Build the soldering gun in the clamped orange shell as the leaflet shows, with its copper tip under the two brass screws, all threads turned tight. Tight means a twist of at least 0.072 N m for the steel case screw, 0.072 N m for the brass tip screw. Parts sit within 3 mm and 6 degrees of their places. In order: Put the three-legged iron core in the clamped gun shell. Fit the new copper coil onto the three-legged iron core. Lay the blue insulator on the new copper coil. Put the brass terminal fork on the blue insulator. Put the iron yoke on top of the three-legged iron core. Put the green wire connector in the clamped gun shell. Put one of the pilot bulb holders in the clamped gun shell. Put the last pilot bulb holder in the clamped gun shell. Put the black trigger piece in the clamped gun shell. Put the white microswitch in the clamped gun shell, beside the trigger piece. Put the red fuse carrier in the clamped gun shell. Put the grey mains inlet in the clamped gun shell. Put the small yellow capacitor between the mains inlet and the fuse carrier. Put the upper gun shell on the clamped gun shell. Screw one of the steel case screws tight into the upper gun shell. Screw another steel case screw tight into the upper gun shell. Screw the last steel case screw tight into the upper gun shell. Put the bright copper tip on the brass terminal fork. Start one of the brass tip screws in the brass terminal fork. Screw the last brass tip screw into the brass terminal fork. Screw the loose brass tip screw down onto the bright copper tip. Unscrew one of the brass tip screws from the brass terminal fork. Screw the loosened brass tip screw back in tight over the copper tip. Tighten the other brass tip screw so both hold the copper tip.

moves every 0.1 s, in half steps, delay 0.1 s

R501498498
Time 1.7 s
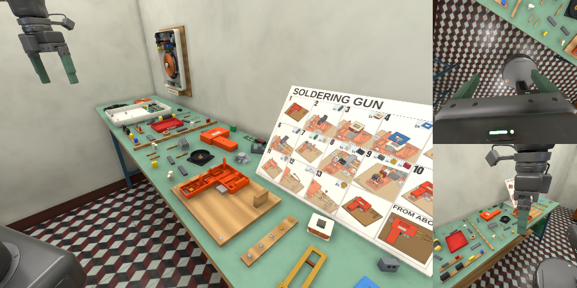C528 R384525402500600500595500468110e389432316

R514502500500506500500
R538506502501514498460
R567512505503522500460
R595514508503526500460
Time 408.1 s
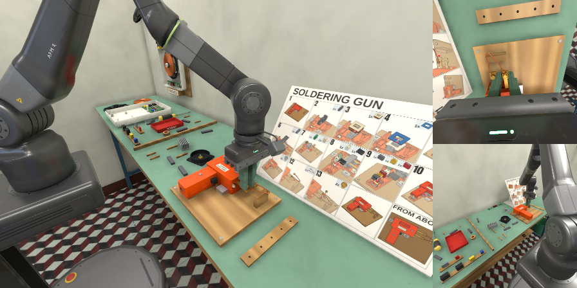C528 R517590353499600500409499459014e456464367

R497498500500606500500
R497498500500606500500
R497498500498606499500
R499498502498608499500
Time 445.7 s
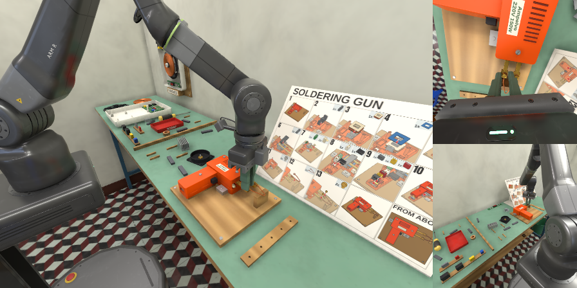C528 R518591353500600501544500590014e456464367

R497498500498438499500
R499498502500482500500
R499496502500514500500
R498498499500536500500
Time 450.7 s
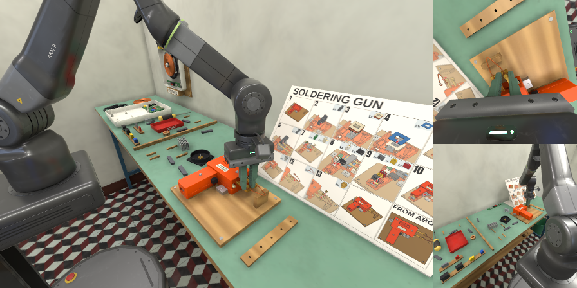C528 R518591354499600500410499457014e456464367

R497498500501394498500
R497498500500394500500
R498498499500394500500
R497498500500392500500
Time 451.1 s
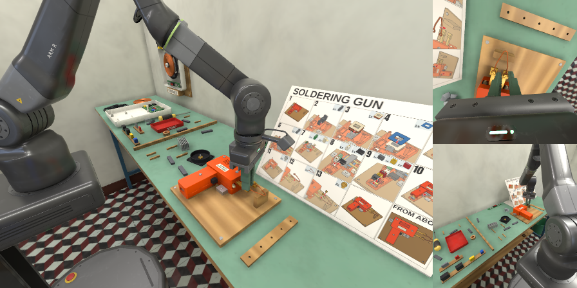C528 R518591354500600500466500406014e456464367

R497498500500394500500
R497498500500394500500
R498498499500394500500
R498498499500394500500
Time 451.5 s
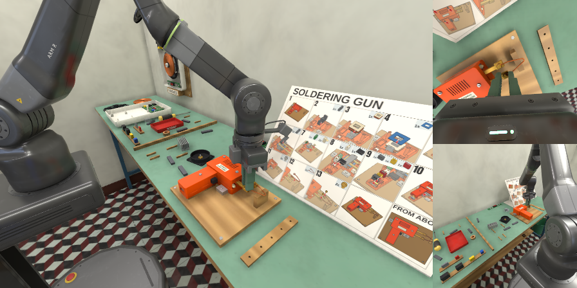C528 R518591353500600500542500409014e456464367

R497498500500394500500
R497498500501394498500
R497498500501394498500
R497498500500394500500
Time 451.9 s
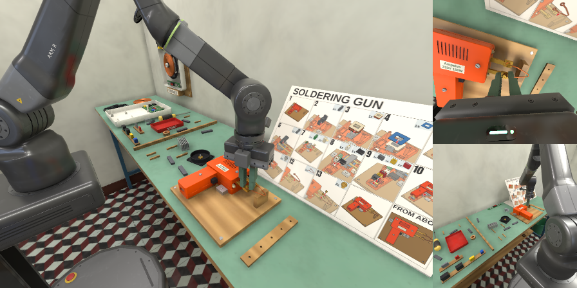C528 R518591353500600500594500465014e456464367

R499498502498392499500
R499498502500392500500
R497498500500394500500
R497498500500394500500
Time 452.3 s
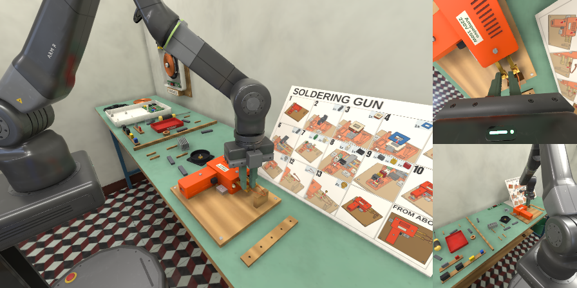C528 R518591354500600500591500542014e456464367

R497498500500394500500
R497498500501394498500
R497498500501402498486
R497496500500440500500
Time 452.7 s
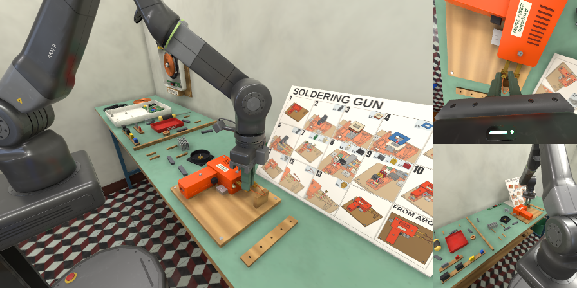C528 R518591354500600500536500593014e456464367

R497496500500482500500
R498498499500514500500
R497498500500536500500
R497498500500566500500
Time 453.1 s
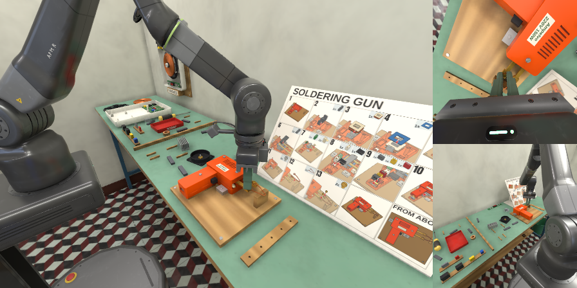C528 R518590353500600500527500596008e456464367

R497498500500594500500
R497498500500608500500
R497498500498610499500
R497498500498612499500
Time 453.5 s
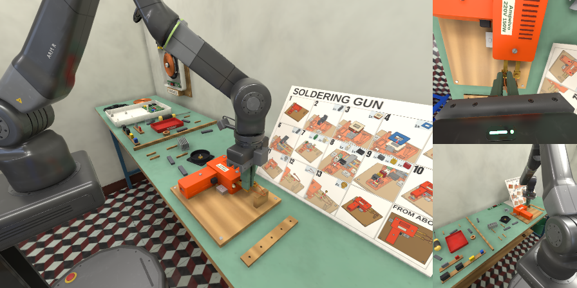C528 R518590354500600500582500558008e456464367

R497498500500612500500
R498498499500610500500
R500498500500610500500
R499498502500612500500
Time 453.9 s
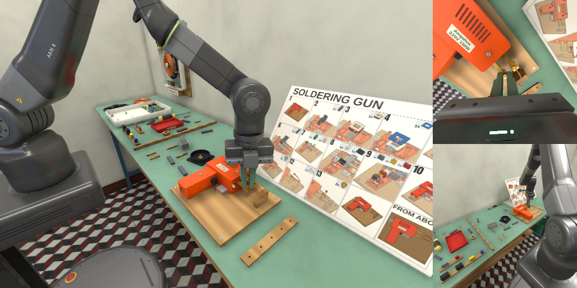C528 R518590353500600500598500480008e456464367

R497498500500612500500
R497498500500610500500
R497498500500610500500
R497498500500612500500
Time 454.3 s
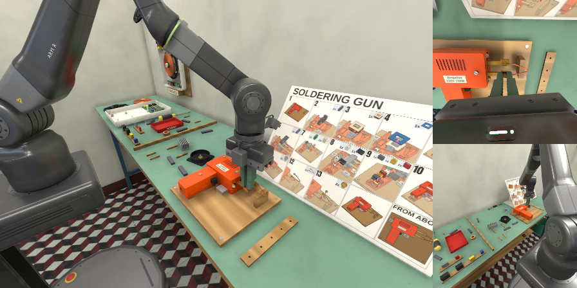C528 R518590354500600500553500415008e456464367

R497498500500612500500
R497498500500610500500
R497498500500610500500
R497498500500612500500
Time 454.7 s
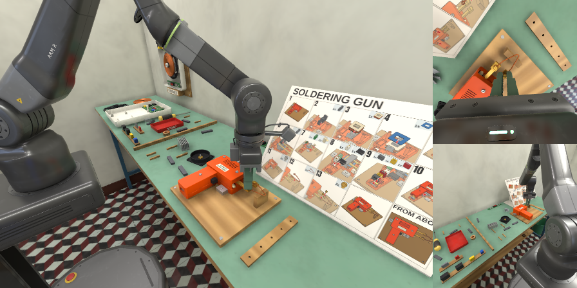C528 R518590354499600500475500403008e456464367

R497498500500612500500
R497498500498610499500
R497498500498610499500
R497498500500610500500
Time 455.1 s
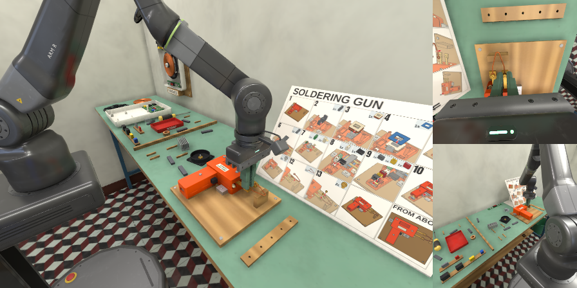C528 R518590354500600500412499452008e456464368

R497498500501612498500
R498498499501612498500
R497498500500610500500
R497498500500610500500
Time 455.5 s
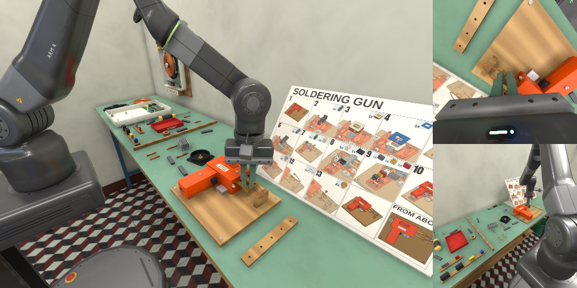C528 R518590353500600500405500532008e456464367

R497498500500612500500
R497498500500612500500
R497498500500604500510
R497498500500566500506
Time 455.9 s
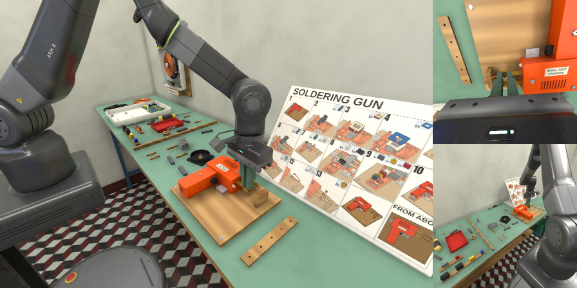C528 R518590353500600501458499591008e456464367

R497498500500526500500
hold
hold
hold
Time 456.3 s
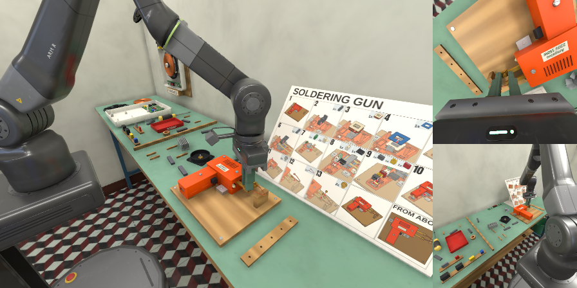C528 R518590353500600501477499597014e456464367

hold
R497498500500456500500
R497498500500412500500
R499498502500394500500
R499498502500394500500
